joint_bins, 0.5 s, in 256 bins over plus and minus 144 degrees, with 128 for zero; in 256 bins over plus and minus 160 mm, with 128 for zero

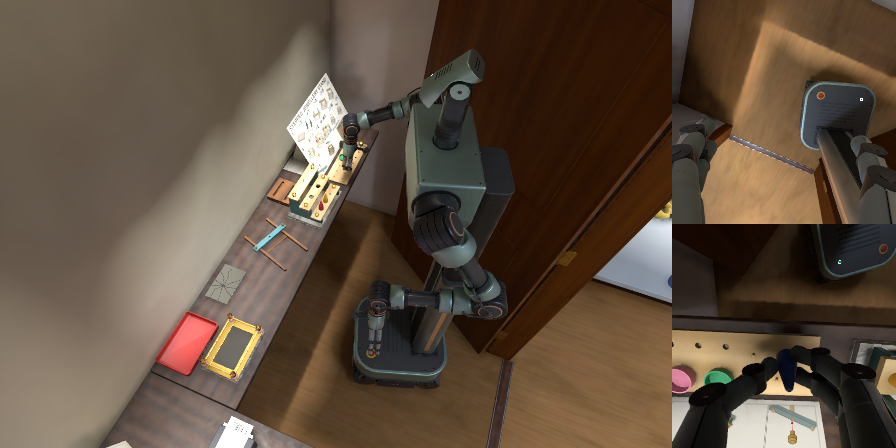R joints -25 55 97 52 -69 -71, 309 -490 84, 0 1 -100, 22 98 1, 10, tips 0 -14 145, 12 14 146, -12 14 146. L joints -43 8 126 1 -83 97, 186 281 73, 0 9 -100, 3 -100 -9, 126, tips 0 75 145, 12 -74 147, -12 -74 147. Torso joints 929. Base. Camera 292 873 1513, 3 -59 -81, -100 -7 1

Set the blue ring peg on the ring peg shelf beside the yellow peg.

136 111 138 112 110 137 0 128 128 128 128 128 128 128 128 128 128 128 128 128 128 128 255 128 128 128 128 128 128 128 128 128 128 128 128 128
